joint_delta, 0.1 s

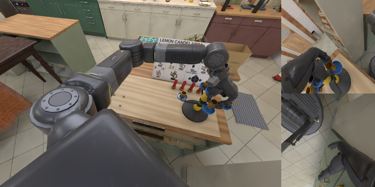R joints -32 12 1 118 0 -108 0, 38 -296 735, -86 -17 -48, 50 -9 -86, 96, tips 15 -12 123, 24 105 124, 6 106 125, -10 40 66, -21 39 60. L joints 80 27 -77 95 88 -63 -9, 454 -17 1053, -1 0 -100, -26 97 0, 20, tips 15 -25 124, 24 -60 126, 6 -60 125, -10 -42 56, -22 -42 51. Torso joints 368. Base. Head 44 53. Camera 45 51 1452, 43 42 -80, 69 -72 0

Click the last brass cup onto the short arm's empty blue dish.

Rt500500500i499500500m500500500r500500500l499500501 L488501501503503509501485t502477493i498512496m499511495r500500501l500500500 B500500500
